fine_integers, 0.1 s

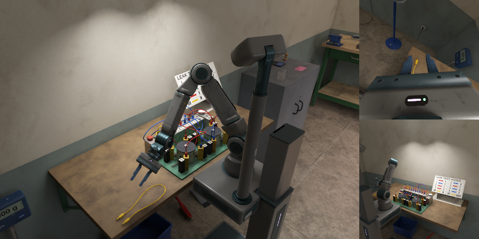R 271 471 185, -13 84 -53, 81 40 43, 36. Base. Camera -557 998 1094, 62 -59 -52, -68 -73 1
27135,47088,18520,-10074,-21279,-10825,3551,0,0,0

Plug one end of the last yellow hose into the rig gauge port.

26041,50082,13164,-12936,-19638,-9033,3551,5,-2,3
